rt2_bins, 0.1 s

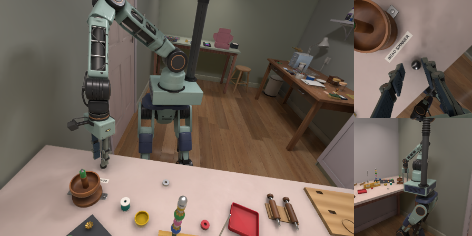R 387 -329 845, 6 -7 -100, -76 -65 0, 40. Base. Camera 915 -210 1389, -80 24 -55, 21 97 13

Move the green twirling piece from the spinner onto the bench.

0 137 126 143 120 122 124 164 128 128 128
